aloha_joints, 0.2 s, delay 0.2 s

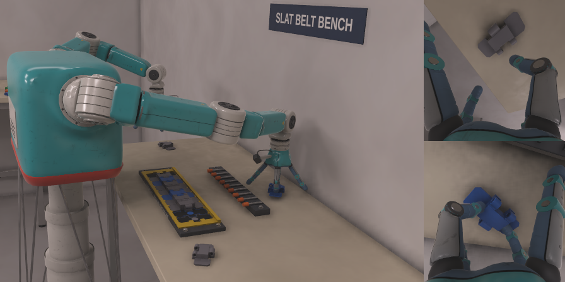R joints 74 25 -67 43 79 -82 -22, 607 -194 23, 0 0 -100, 61 79 1, 37, tips 0 -26 122, 88 0 115, 0 24 122, -87 0 116. L joints 74 83 -86 104 -86 70 -42, 434 415 80, 0 0 -100, 21 -98 0, 62, tips 0 38 123, 96 0 108, 0 -37 123, -97 0 108. Torso joints 471. Base. Camera -213 -1357 586, 43 85 -29, 90 -44 3
[1.286, 1.441, -1.497, 1.816, -1.503, 1.220, -0.733, 0.49, 0.000, 0.038, 0.123, 0.096, 0.000, 0.108, 0.000, -0.037, 0.123, -0.097, 0.000, 0.108, 1.296, 0.438, -1.171, 0.746, 1.375, -1.430, -0.383, 0.30, 0.000, -0.026, 0.122, 0.088, 0.000, 0.115, 0.000, 0.024, 0.122, -0.087, 0.000, 0.116, 0.471, 0.000, 0.000, 0.000]

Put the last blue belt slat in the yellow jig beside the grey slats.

[1.285, 1.440, -1.498, 1.816, -1.505, 1.218, -0.732, 0.49, 0.000, 0.037, 0.123, 0.096, 0.000, 0.108, 0.000, -0.038, 0.123, -0.097, 0.000, 0.108, 1.262, 0.657, -1.145, 1.215, 1.389, -1.524, -0.006, 0.18, 0.000, -0.001, 0.108, 0.084, 0.000, 0.118, 0.000, -0.013, 0.098, -0.083, 0.000, 0.119, 0.472, 0.000, 0.000, 0.000]
